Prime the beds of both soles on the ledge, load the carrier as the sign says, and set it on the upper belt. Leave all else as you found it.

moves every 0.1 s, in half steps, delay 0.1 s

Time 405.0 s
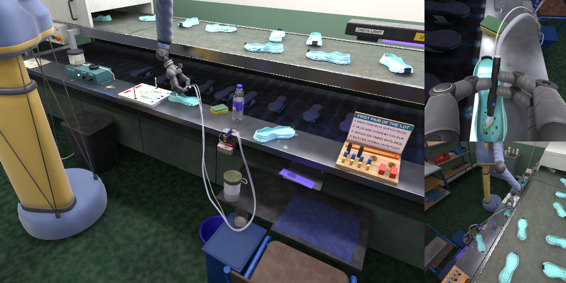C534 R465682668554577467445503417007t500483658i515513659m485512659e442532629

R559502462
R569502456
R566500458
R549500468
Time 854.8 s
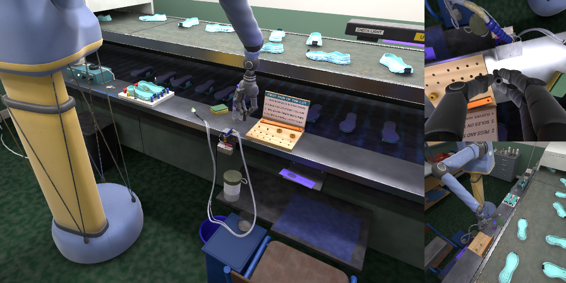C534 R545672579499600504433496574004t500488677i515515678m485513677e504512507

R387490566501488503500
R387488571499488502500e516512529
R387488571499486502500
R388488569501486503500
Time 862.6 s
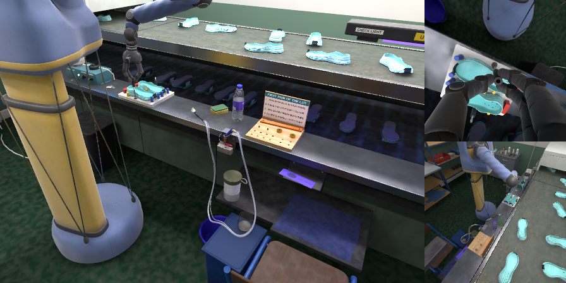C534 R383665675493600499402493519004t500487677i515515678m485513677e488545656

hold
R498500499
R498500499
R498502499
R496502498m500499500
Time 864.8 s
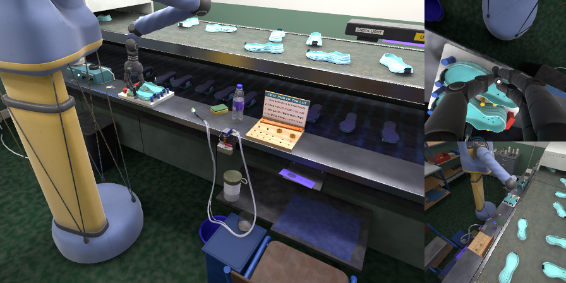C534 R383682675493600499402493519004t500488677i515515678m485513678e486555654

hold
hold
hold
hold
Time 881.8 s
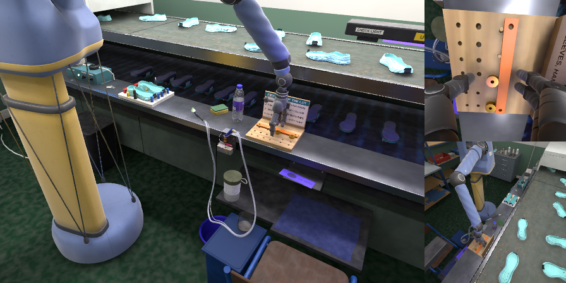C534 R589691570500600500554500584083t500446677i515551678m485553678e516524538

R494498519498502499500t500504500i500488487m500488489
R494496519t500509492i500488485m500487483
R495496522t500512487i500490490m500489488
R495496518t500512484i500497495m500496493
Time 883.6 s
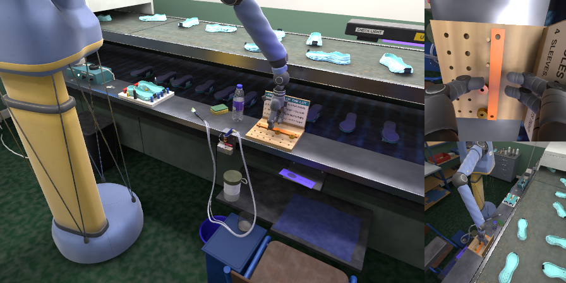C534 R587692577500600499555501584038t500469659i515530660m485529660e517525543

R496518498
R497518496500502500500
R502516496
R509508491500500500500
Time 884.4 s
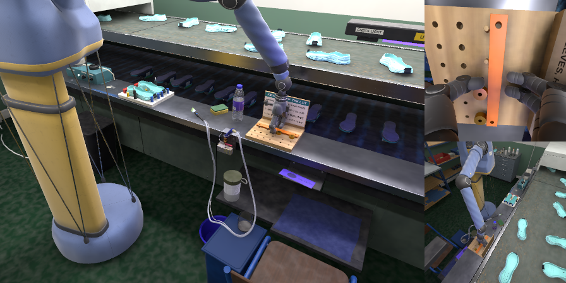C534 R591698576500600499555501583038t500469659i515530660m485529660e517530548

R499498497
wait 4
R496496498
hold
R496498498
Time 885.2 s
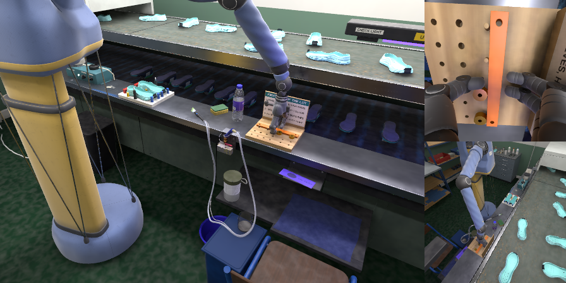C534 R591699575500600499555501583038t500469659i515530660m485529660e517530549

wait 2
Rt500504500i500496500m500496500
Ri500495500m500495500
Rt500504500i500495500m500495500
Rt500503500i500495500m500495500
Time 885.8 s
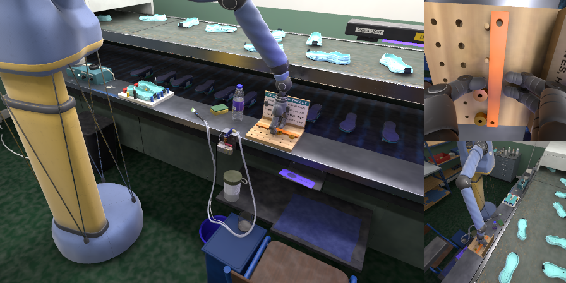C534 R591699575500600499555501583031t500472659i515526660m485526660e517530549

Rt500503500i500495500m500495500
Rt500503500i500495500m500495500
Rt500503500i500499500m500501500
Rt500499500m500500501
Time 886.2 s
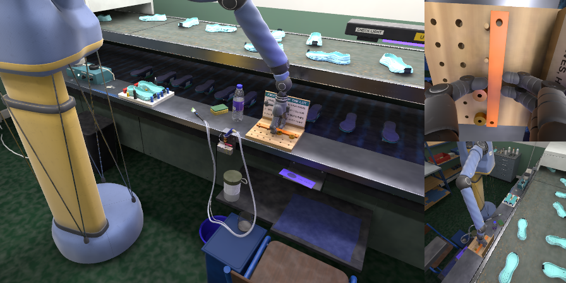C534 R591699575500600499555501583024t500476659i515522660m485522660e517530549

Rt500500499i500499499m500499499
R498498499t500501499i500497499m500497499
Rt500502499
Rt500503499m500497500
hold
R496496498
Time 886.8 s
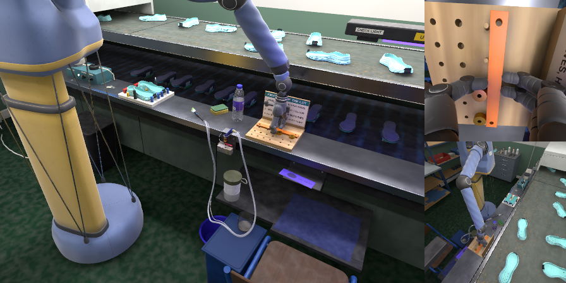C534 R591699575500600499555501583023t500476658i515521660m485521660e517531549

Ri500497499
Rt500503499m500497499
R496490498t500504498i500496499m500496499
R496482498
R496466498t500505498i500495499m500496499
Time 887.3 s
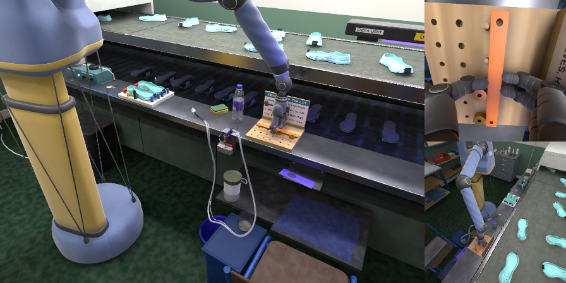C534 R591698575500600499555501583022t500476658i515521660m485520660e517530548

R492452498
R478442490500496500500m500496498
R458440484500492500500
R433448473500488500500
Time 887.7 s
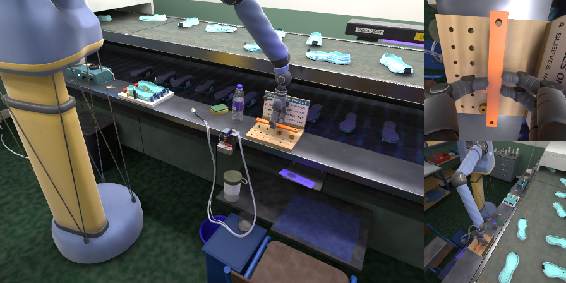C534 R588689574500600499553501584021t500476658i515520660m485520660e516525541

R410460465502484501500
R391468457502480501500
R382468454501478503500
R375470462501478503500e469468424
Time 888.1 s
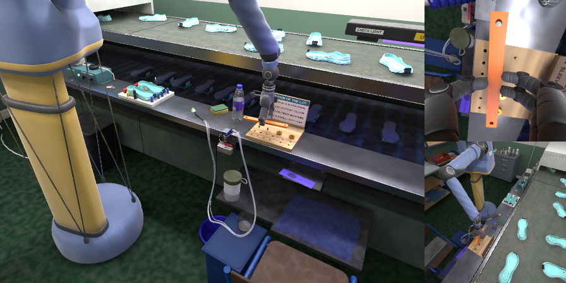C534 R569681567501600499542500591021t500476658i515520660m485520660e511515521

R373470479501478503500e467472430
R371474507501476503500
R374480532499476502500
R379486555499476502500
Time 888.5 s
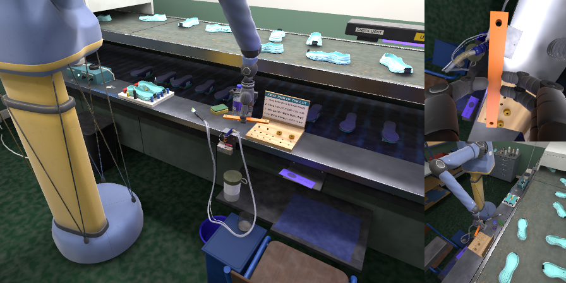C534 R542676565501600500526500596021t500476658i515520660m485520660e504507506

R385490570501476503500e510508519
R387494575501476503500e513516523
R387492575501478503500
R388490573500478500500
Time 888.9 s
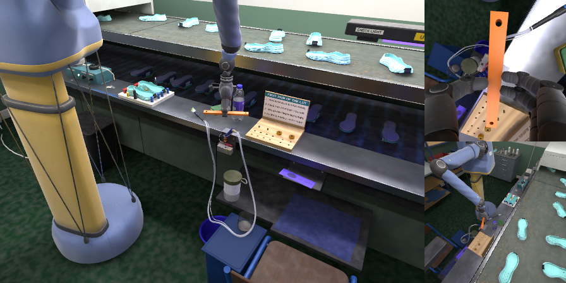C534 R518674579501600500509500600021t500476658i515520660m485520660e504507507

R388490573500476500500
R389492579501476503500
R396492587501476503500
R409492596499478502500
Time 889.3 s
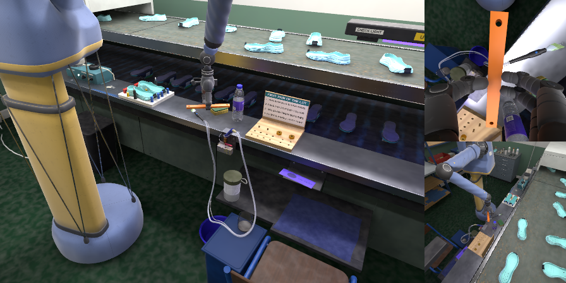C534 R496673596500600500492500600021t500476658i515520660m485520660e509511517

R422492606500478500500
R432492613500476500500
R440490615500476500500e526540616
R441490618499476502500
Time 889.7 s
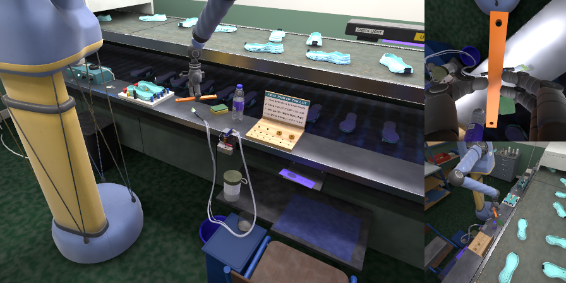C534 R480672619500600499475501597021t500476658i515520660m485520660e516521537

R437490616500476500500
R422492606500476500500
R409490596502476501500e502532622
R398490583502476501500e494528629
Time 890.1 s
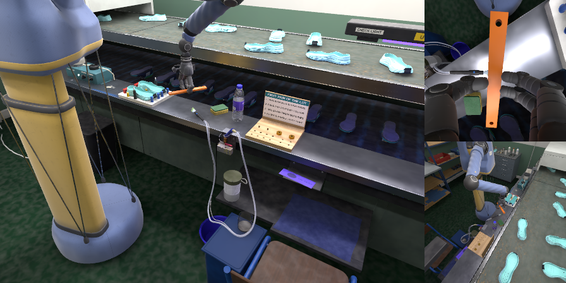C534 R466671643500600500459500591021t500476658i515520660m485520660e519530564

R389490574500478500500
R387490571500478500500
R385492570500478500500
R387492571500476500500e464532633
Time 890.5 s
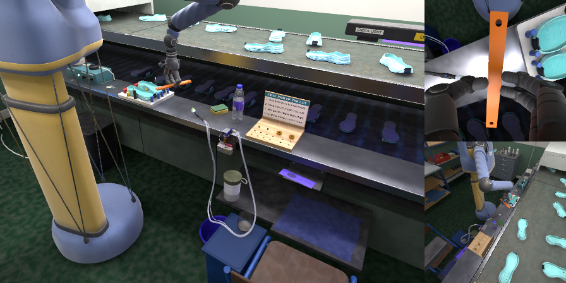C534 R443669660500600500444500583021t500476658i515520660m485520660e517536593

R388492572500476500500e456524635
R388494573500476500500e450522634
R389496574502478501500e440524627
R390496577502478501500e433524623
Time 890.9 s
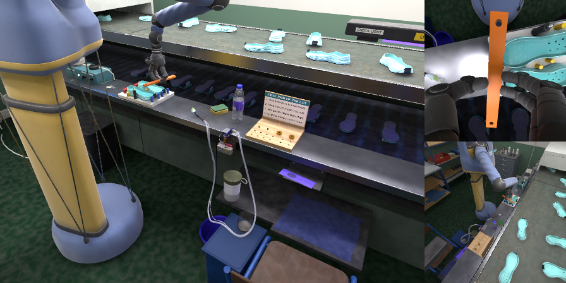C534 R420669676500600499430500572021t500476658i515520660m485520660e507542623

R393498576500478500500e429520618
R399500573500478500500e428518607
R410502565502480501500e432516588
R430514549502484501500
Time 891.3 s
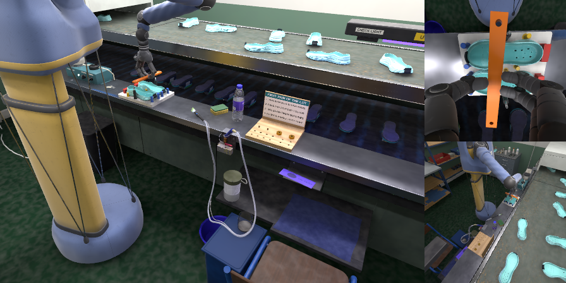C534 R399669692500600499420500560021t500476658i515520660m485520660e492547650

R452524533502490501500
R475526516
R491520504502498501500
R496510498
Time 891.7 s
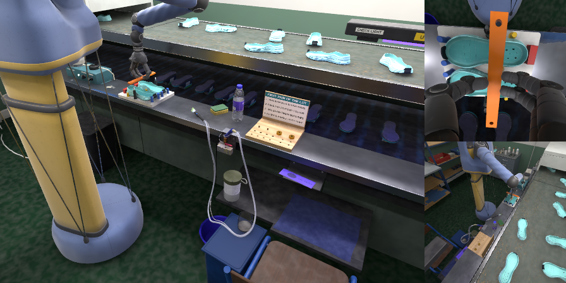C534 R390674699499600499416500554021t500476658i515520660m485520660e483551660

Ri500495497m500496499
hold
hold
R498498499
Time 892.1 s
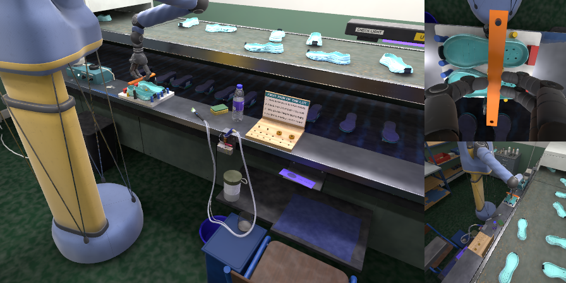C534 R390675699499600500416499554021t500476659i515520659m485520660e482552660

R498498499
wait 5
R496498498
hold
hold
R498498499
hold
R499498497499500497500
R503498495
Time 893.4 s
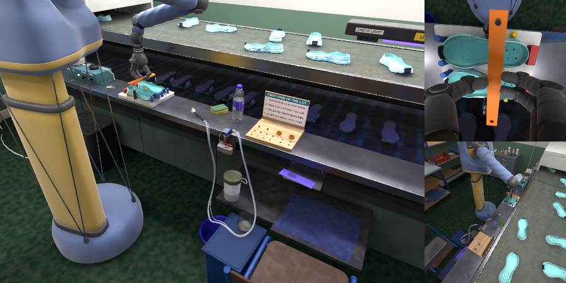C534 R390676699499600500416499554021t500476659i515520659m485520660e483552659

R505500496
R506500494501500498500
R507500492
R507500492499500497500i500496499
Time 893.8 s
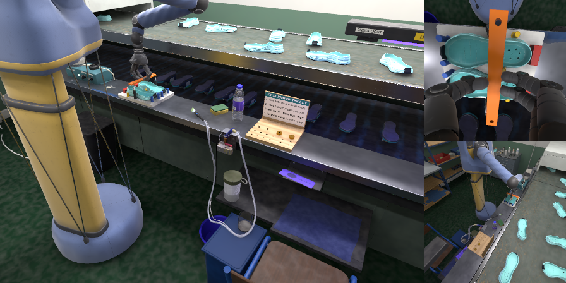C534 R391676698500600500416500554021t500476659i515520659m485520660e483552659

R506500494500500496500
R505500496
R506500494
R506500494499500497500
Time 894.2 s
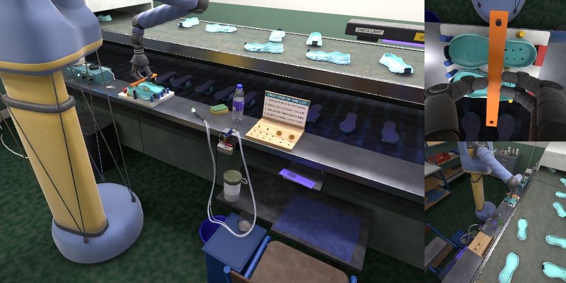C534 R393677697503600500416502554021t500476659i515520660m485520660e483552659

R503500495
R502500496
hold
R498500499
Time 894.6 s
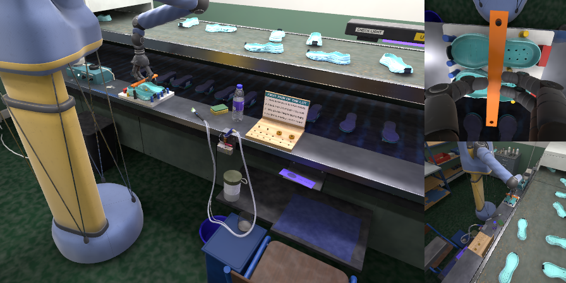C534 R395677696504600500416503554021t500476659i515520660m485520660e483553659

hold
R496500498
R496500498
R498502499
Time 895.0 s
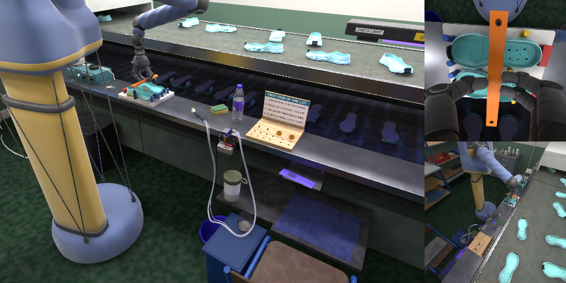C534 R395678696504600500416503554021t500476659i515520660m485520660e483553658

hold
R498500499
R496502498
R496502498
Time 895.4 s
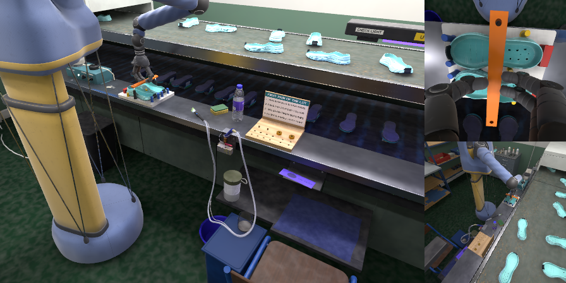C534 R395679696504600500416503554021t500476659i515520660m485520660e483553658

R498502499
R498502499
hold
hold
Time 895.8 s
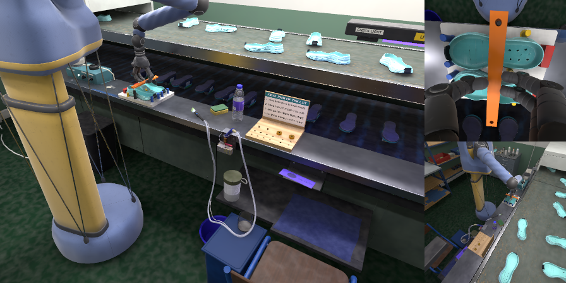C534 R395680696504600500416503554021t500476659i515520660m485520660e483554658

hold
R498500499
R498504499
R498506499
R498508499
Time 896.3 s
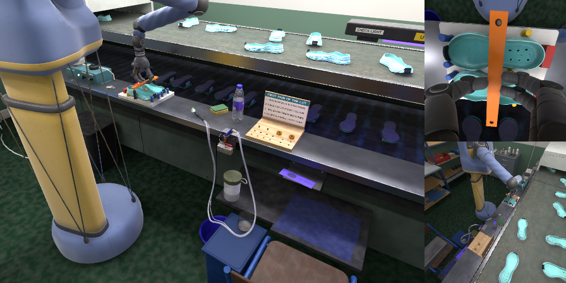C534 R395681696504600499416503554021t500476659i515520660m485520660e483555658

R496508498e500500500
R496508498
R498496499
hold
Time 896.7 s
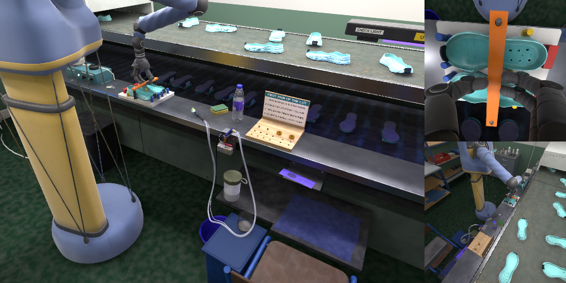C534 R395683696504600499416503554021t500476659i515520660m485520660e482555659

R498494499
hold
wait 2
R498496499
R498494499497500501500
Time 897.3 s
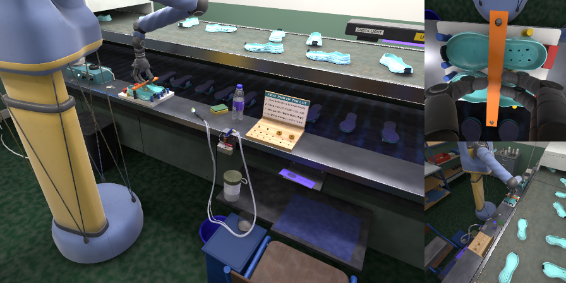C534 R395682696504600500416503554021t500476659i515520660m485520660e482555658

hold
hold
hold
R496500498
R496504498
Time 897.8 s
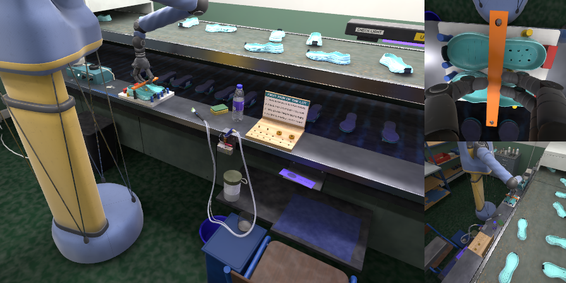C534 R395682696503600498416504554021t500476659i515520660m485520660e482555659

R496508498
R498510499
R498508499
R498496499
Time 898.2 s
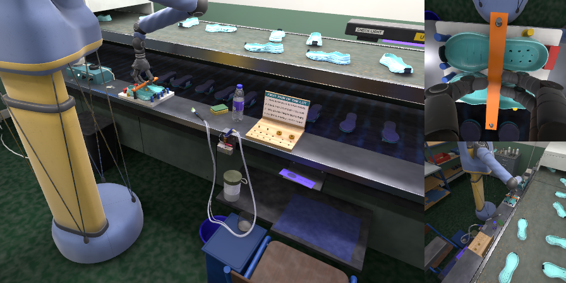C534 R395684696503600498416504554021t500476658i515520660m485519659e482556659

hold
hold
hold
hold
hold
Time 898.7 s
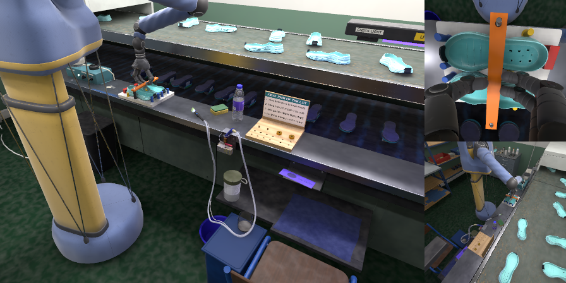C534 R395683696503600498416504554021t500476658i515520660m485520660e482556658

hold
hold
R499498497
hold
R498498499
hold
R497498501
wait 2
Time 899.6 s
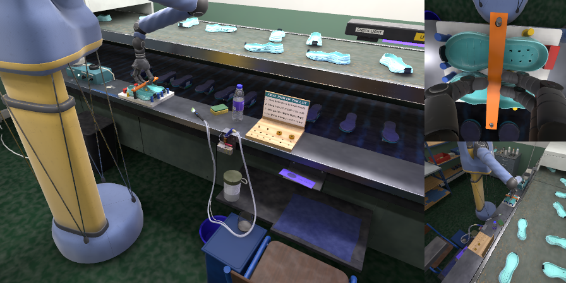C534 R395683696503600498416504554021t500476659i515520660m485520660e482556658

R496498500
hold
R496498498
R497500496
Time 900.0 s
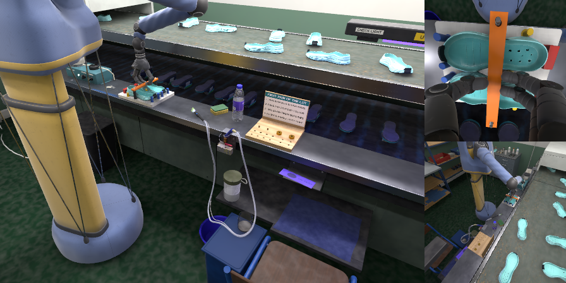C534 R394684696503600498416504554021t500476659i515520660m485520660e482556659

hold
R499498497
R499498497
R499500497
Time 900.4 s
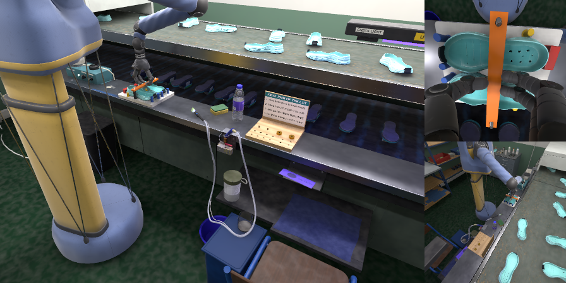C534 R395684696503600498416504554021t500476659i515520660m485520660e482556658

hold
R500498500
R498498499
R498500499
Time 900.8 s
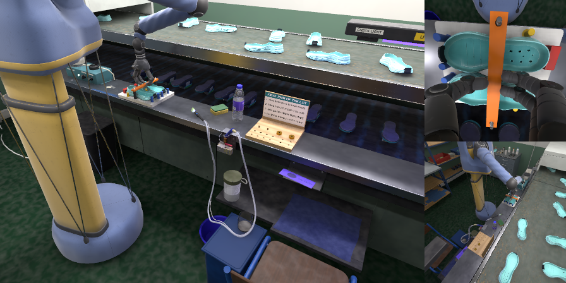C534 R395684696503600498416504554021t500476659i515520660m485520660e482556658

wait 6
Rt500503499i500497499m500497499
Rt500501500i500499500m500499500
Rt500499500i500501500m500501500
Rt500498500i500502500m500502500
Rt500496500i500504500m500504500
Rt500495500i500505500m500505500
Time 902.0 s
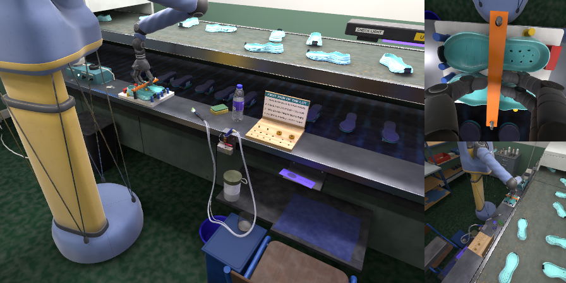C534 R395685696503600498416504554024t500475659i515521660m485521661e482556658

Ri500507500m500507500
Ri500505500
hold
hold
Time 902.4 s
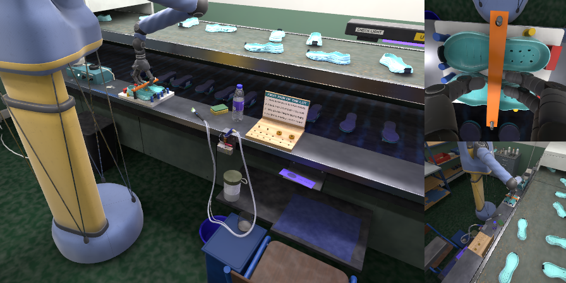C534 R395685696503600498416504554035t500470659i515528661m485528661e482557658

R496494498
R498484499
R498468499
R498446499
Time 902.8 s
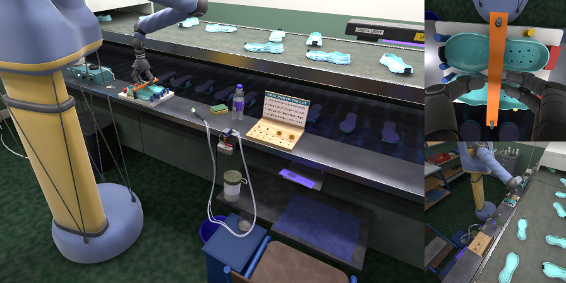C534 R395684696503600498416504554037t500470659i515529661m485529661e482556658

R497430501e511442513
R497432501e509424521
R496444498e505440516
R496462498e507468504
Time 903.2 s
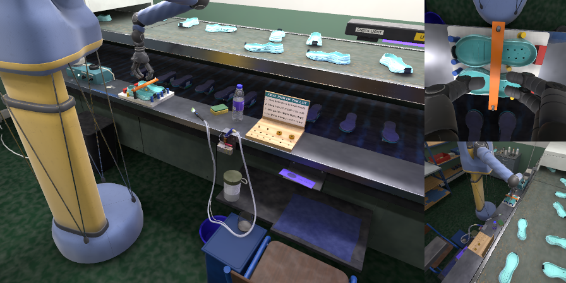C534 R395671696503600499416503554037t500470659i515529661m485529661e484545661

R498476499
R498488499
hold
hold
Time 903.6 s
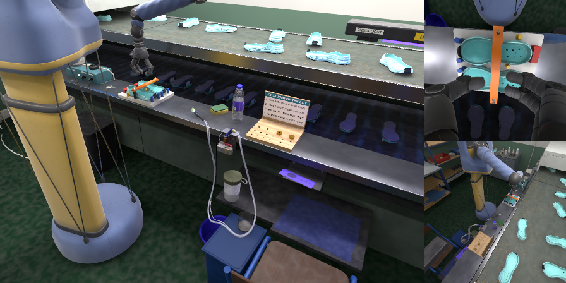C534 R395666696503600499416503554037t500470659i515529661m485529661e484541662

hold
Rt500492508i500508507m500508507
Rt500474517i500528517m500528517
Rt500454519i500543518m500543518
Rt500451510i500546510m500546510
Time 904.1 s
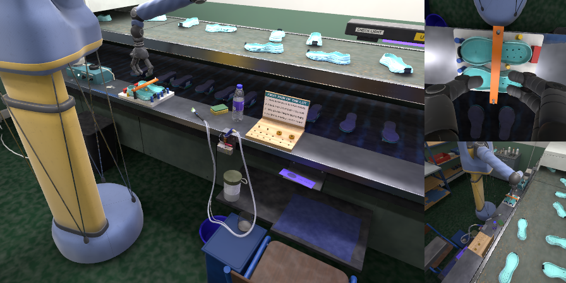C534 R395666696503600498416503554057t500460668i515539669m485539670e484541662

Rt500465501i500530502
Rt500483496i500517498m500517498
Rt500494498i500509498m500508498
Rt500498499
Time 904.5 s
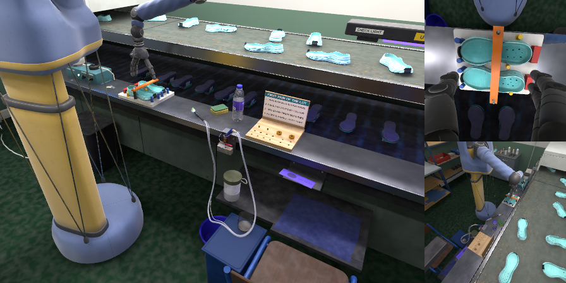C534 R395666696503600498416503554152t500410678i515585679m485585679e484541662

R498494499t500505500i500496500m500496500
R499484497t500512500i500488500m500488500e504470505
R507472492t500512500e506450506
R524464477500498500500t500510499i500490499m500490499e527452480
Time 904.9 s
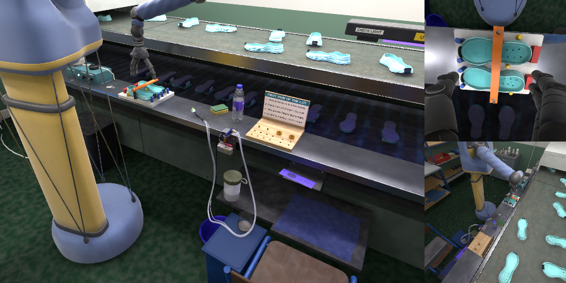C534 R395665696503600498416503554146t500414677i515583679m485583679e484538663

R550466459500494500500t500507499i500489499m500490499e552462446
R576480439500492500500t500506500i500489500m500489500e573478412
R593498425500490500500t500506500i500488500m500488500e582492387
R602506421500490500500t500507500i500487500m500488500e583492372
